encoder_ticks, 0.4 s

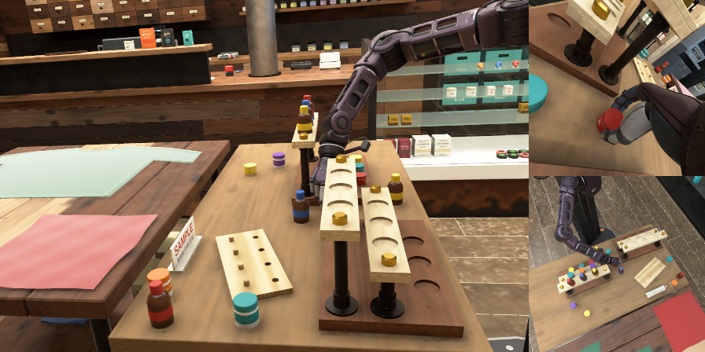R joints 73 62 -112 82 121 -20 -49, 493 -293 32, 0 0 -100, 74 68 0, 37, tips 13 13 105, 20 61 105, 5 63 105, -8 34 55, -18 33 50. Torso joints 724. Base. Camera 987 562 477, -33 -88 -34, -92 38 -7
2873,2748,776,2979,3420,1819,1493,37,13,13,105,20,61,105,5,63,105,-8,34,55,-18,33,50,724,0,0,2048

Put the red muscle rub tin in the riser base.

2884,2750,766,2984,3420,1820,1496,19,14,32,101,19,53,103,5,54,102,-8,34,52,-18,33,48,724,0,0,2048
